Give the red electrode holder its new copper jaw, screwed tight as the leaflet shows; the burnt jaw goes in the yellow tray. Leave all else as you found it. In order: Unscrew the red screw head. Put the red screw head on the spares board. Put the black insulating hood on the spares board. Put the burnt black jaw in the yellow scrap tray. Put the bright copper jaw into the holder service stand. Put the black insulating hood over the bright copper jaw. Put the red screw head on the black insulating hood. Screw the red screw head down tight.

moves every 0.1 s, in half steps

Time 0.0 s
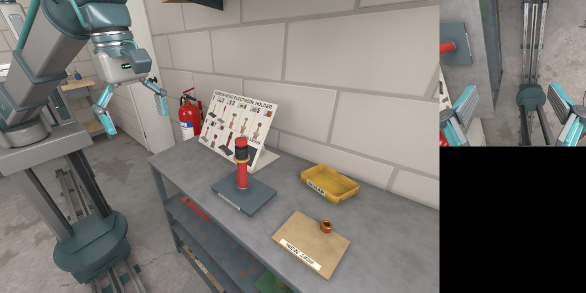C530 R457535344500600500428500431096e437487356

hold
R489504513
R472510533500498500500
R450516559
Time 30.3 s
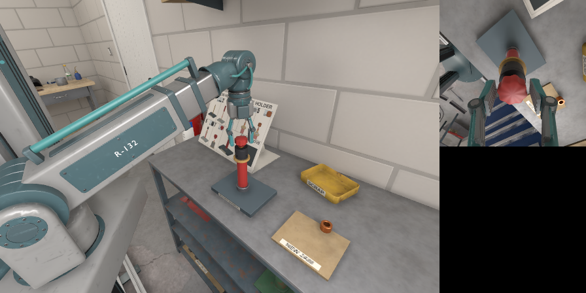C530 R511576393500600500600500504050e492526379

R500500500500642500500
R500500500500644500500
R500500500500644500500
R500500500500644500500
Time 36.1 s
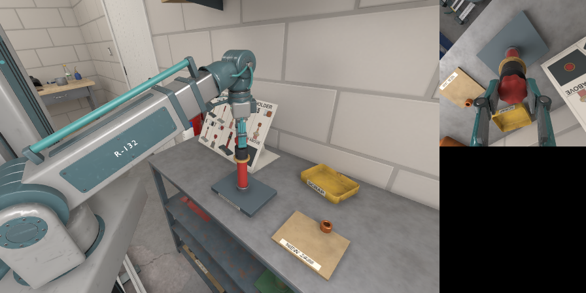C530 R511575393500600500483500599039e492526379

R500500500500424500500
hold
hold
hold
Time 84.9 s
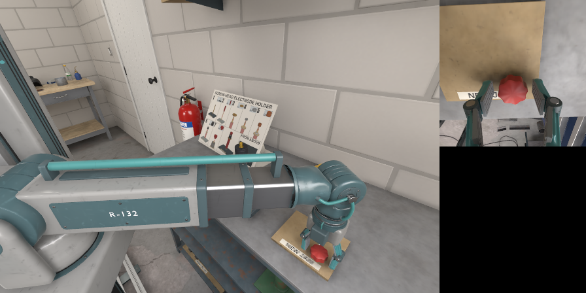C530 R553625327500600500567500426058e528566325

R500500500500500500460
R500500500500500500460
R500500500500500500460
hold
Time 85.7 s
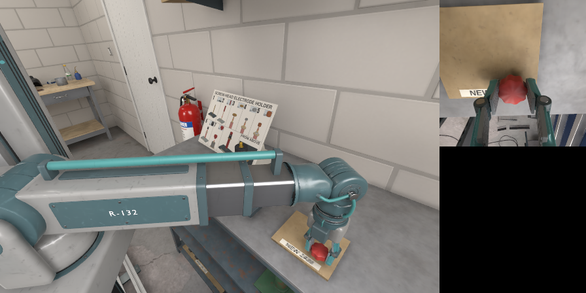C530 R553622327500600500567500426039e528563325

R497390503500458500500
R496374507500432500500
R491370514500414500500
R483370524500404500500
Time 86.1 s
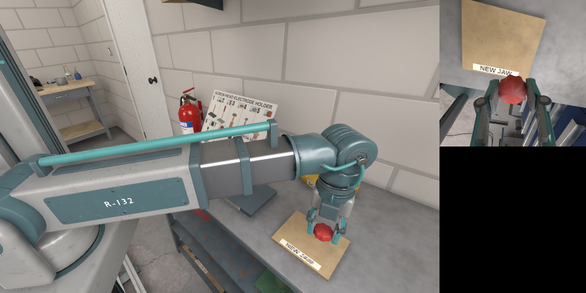C530 R552602328500600500587500451039e527547326

R478374535500400500500
R469380548499400502500
R462388561499400502500
R453400575499400502500
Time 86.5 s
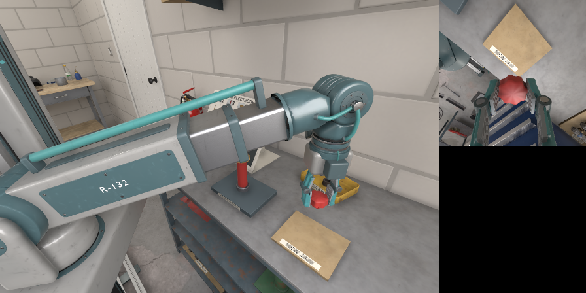C530 R547582335500600500600500505039e523530332

R446414585500398500500
R439428593502398501500
R434442600502398501500
R432456606501400503500
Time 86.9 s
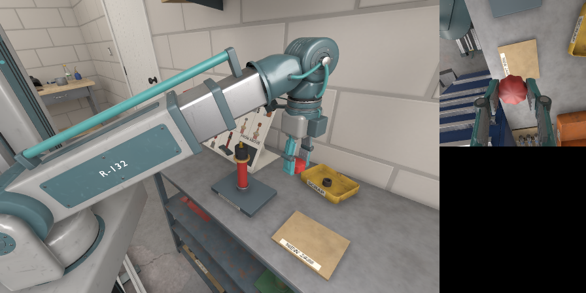C530 R538569350500600500580500560039e515520344

R430468611499400502500
R429478613500400500500
R427488615502400501500
R428496613502400501500
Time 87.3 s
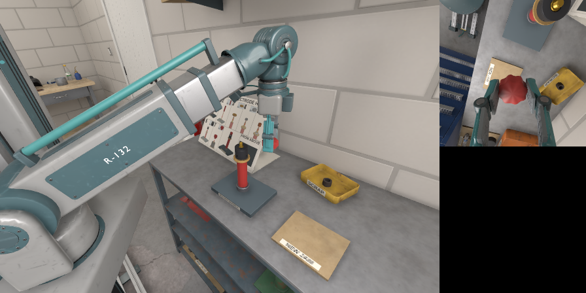C530 R526564368500600499534500594039e505516359

R428502613502402501500
R431510609502404501500
R436518601502412501500
R451526576501434503500
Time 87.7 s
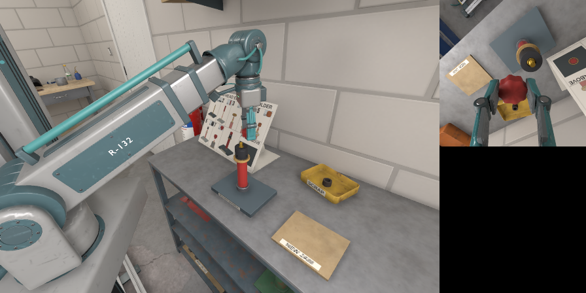C530 R515565387500600500480500598039e495517374

R468530550500460500500
R485524525
R494514511500494500500
hold
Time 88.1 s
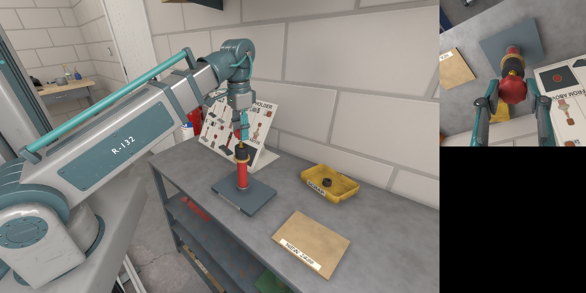C530 R511569393500600500463501593039e492521379

R500500500
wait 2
R500506500
R500516500
R500522500
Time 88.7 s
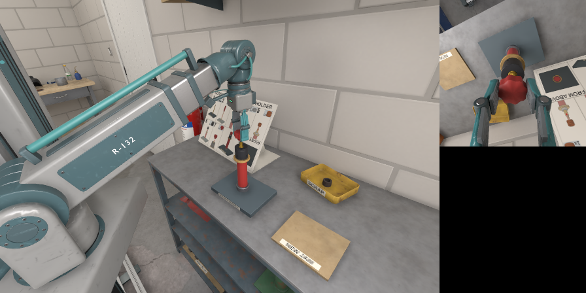C530 R511570393500600500462500593039e492521379

R500524500
R500522500
R500520500
R500514500
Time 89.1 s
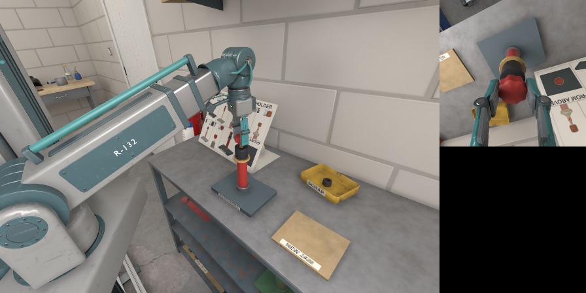C530 R511574393500600500463500593039e492525379

hold
hold
R500500500502500501500
hold
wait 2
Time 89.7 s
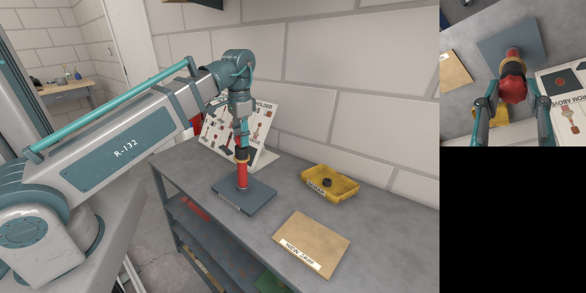C530 R511575393500600500463500593039e492525379

R500502500502546501500
R500502500502592501500
R500502500502628501500
R500502500502640501500
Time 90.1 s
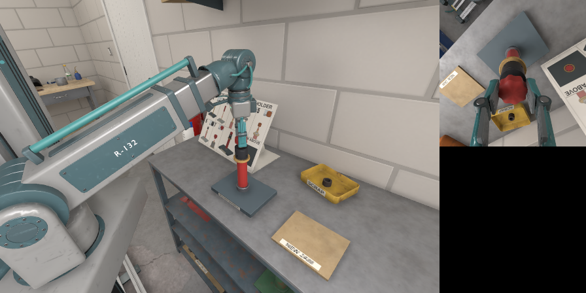C530 R511575393500600500501500600039e492525379

R500502500502642501500
R500502500502644501500
R500502500500644500500
R500502500500644500500
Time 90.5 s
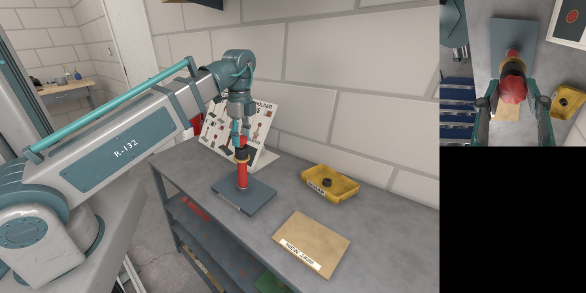C530 R511575393500600500574500567039e492525379

R500502500500644500500
R500502500500644500500
R500502500500644500500
R500502500500644500500
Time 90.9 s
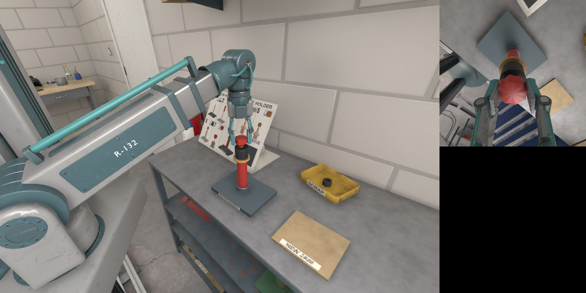C530 R511575393500600500600500491039e492525379

R500502500499642502500
R500502500499642502500
R500502500499644502500
R498502499500644500500
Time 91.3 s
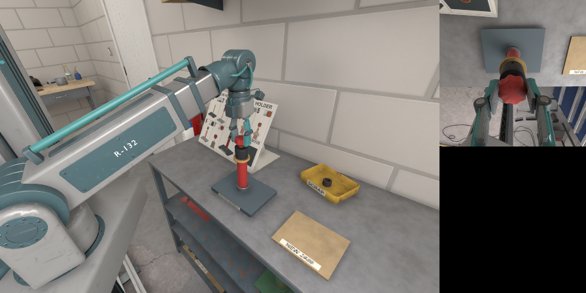C530 R511575393500600500562500421039e492525379

R498502499500644500500
R498502499500644500500
R500502500501644503500
R500502500501644503500
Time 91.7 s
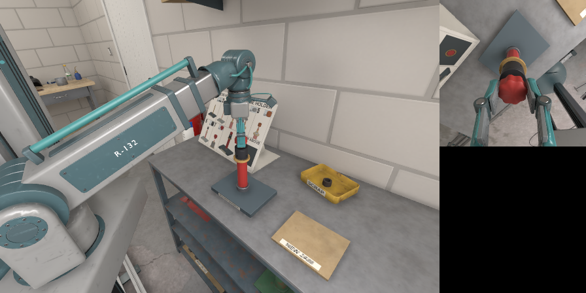C530 R511575393500600500483500401039e492525379

R500502500501644503500
R498502499500644500500
R498502499500644500500
R500502500500642500500
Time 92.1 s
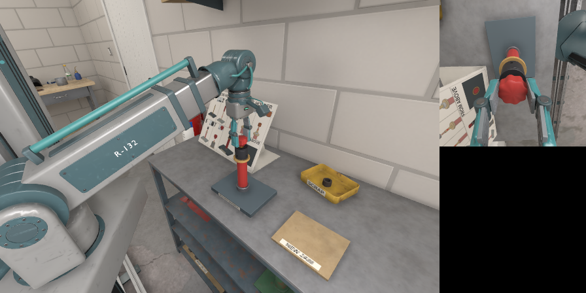C530 R511575393500600500416500445039e492526379

R500502500499642502500
R500502500499644502500
R500502500499644502500
R500500500499636502500
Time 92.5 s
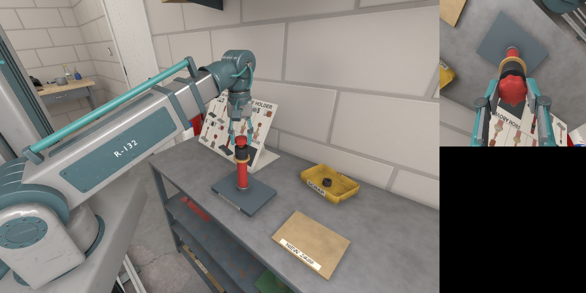C530 R511575393500600500403500524039e492526379

R500500500500598500500
R500500500500554500500
hold
hold
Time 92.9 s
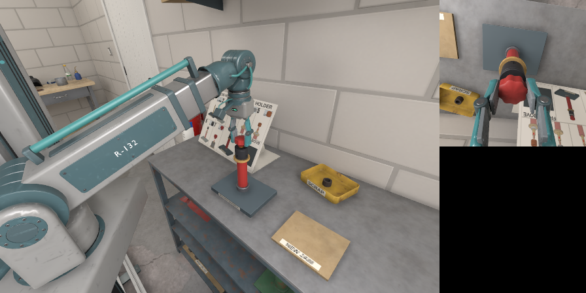C530 R511575393500600500422500563039e492526379

hold
hold
R500500500500500500511
hold
hold
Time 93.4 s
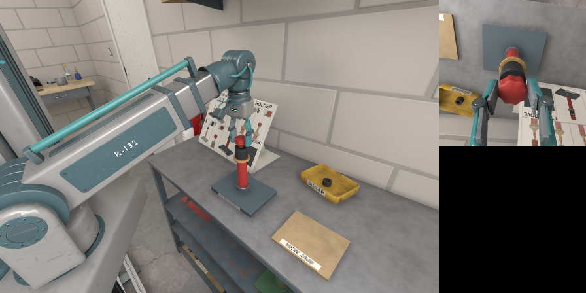C530 R511576393500600500422500563048e492526379

hold
hold
hold
R500500500500476500500
R500500500500432500500
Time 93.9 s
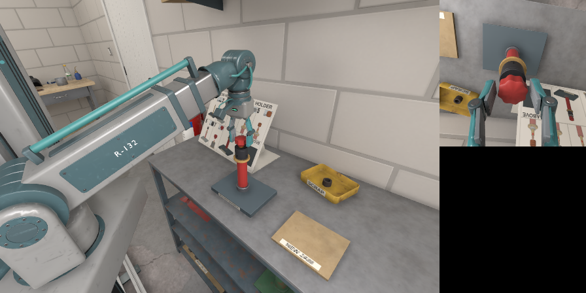C530 R511575393500600500418500558050e492526379

R500500500500390500500
R500500500500366500500
R500500500500360500500
R500500500500358500500
